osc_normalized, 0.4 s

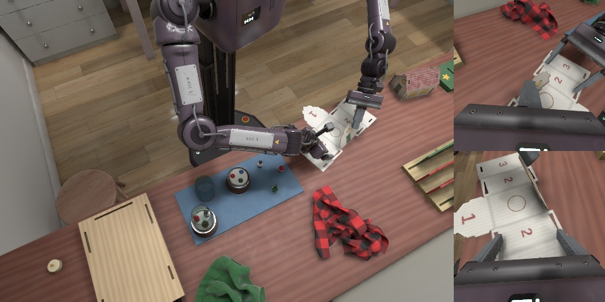R 451 84 17, 13 65 -75, 98 -20 0, 104. L 486 200 82, 44 -59 -67, -80 -60 0, 0. Base. Camera 625 -498 970, -36 27 -89, 62 78 -1

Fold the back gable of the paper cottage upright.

[0.000, 0.000, 0.000, 0.000, 0.000, 0.000, -0.89, -0.244, -0.039, -0.205, -0.001, 0.002, 0.026, 1.00, 0.000, 0.000, 0.000]
